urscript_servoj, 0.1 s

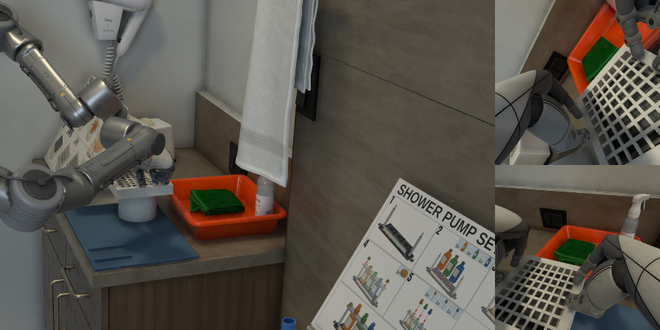R joints 61 18 -39 61 -130 51 -132, 771 108 129, -2 56 -83, 100 6 1, 8, tips 16 33 134, 17 68 135, 7 47 80, -11 43 71. L joints 89 49 -107 95 49 -65 80, 765 242 129, -2 34 -94, -100 -6 0, 8, tips 16 -33 134, 17 -69 135, 7 -47 80, -11 -44 71. Torso joints 714. Base. Camera 293 -1726 818, 35 88 -32, 93 -35 6
servoj([1.0658, 0.3086, -0.6829, 1.0695, -2.2698, 0.8929, -2.2991]) # right
rq_move(235) # right
set_thumb([0.016, 0.033, 0.134]) # right
set_index([0.017, 0.068, 0.135]) # right
set_middle([0.007, 0.047, 0.080]) # right
set_ring([-0.011, 0.043, 0.071]) # right
servoj([1.5570, 0.8592, -1.8631, 1.6552, 0.8636, -1.1300, 1.3920]) # left
rq_move(234) # left
set_thumb([0.016, -0.033, 0.134]) # left
set_index([0.017, -0.069, 0.135]) # left
set_middle([0.007, -0.047, 0.080]) # left
set_ring([-0.011, -0.044, 0.071]) # left
set_torso([0.714])
set_base([0.000, 0.000, 0.0000])

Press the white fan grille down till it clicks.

servoj([1.0570, 0.3021, -0.6878, 1.0527, -2.2699, 0.8728, -2.3096]) # right
rq_move(238) # right
set_index([0.017, 0.067, 0.135]) # right
set_middle([0.007, 0.047, 0.079]) # right
set_ring([-0.011, 0.043, 0.070]) # right
servoj([1.5408, 0.8502, -1.8642, 1.6411, 0.8500, -1.1216, 1.3967]) # left
rq_move(237) # left
set_index([0.017, -0.068, 0.135]) # left
set_base([0.000, 0.000, -0.0001])
